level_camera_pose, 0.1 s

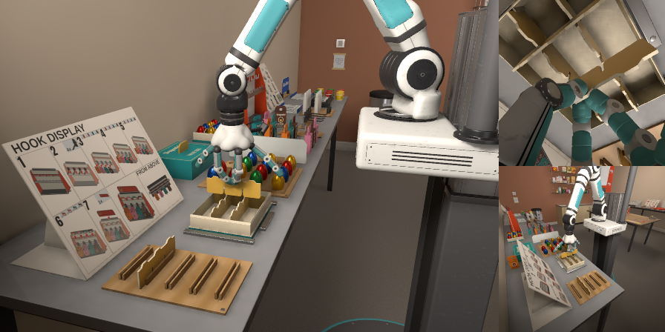R -37 358 957, 2 100 5, -29 5 -95, 1, tips 0 -6 146, 112 -36 129, 6 8 144, -6 8 144, -112 -36 129. Base. Camera 467, 0 32 95, 100 -1 0
R491589489502600505471505405001t500500500i500500500m500500500r500500500l500500500 B500500500

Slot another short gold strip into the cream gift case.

R491591489502600507470507405000t500518488i499500500m491489491r509489491l501500500
